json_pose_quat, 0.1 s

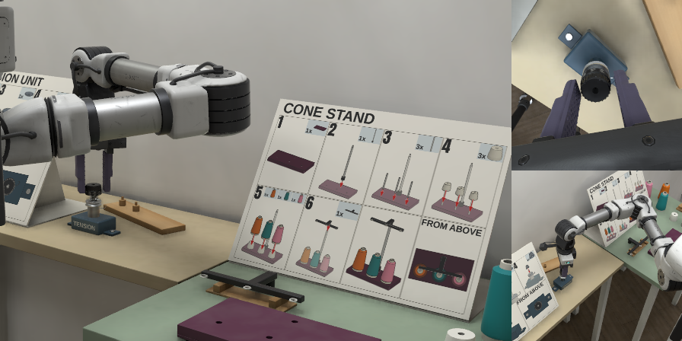R 643 151 85, 0 1 -100, 82 -57 0, 36. Camera -497 -917 479, 83 52 -23, 54 -84 4
{"arm": {"position": [0.643, 0.151, 0.085], "rotation": [0.002, -0.886, -0.463, -0.004], "gripper": 0.036}}

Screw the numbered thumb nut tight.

{"arm": {"rotation": [0.002, -0.936, -0.352, -0.004], "gripper": 0.017}}
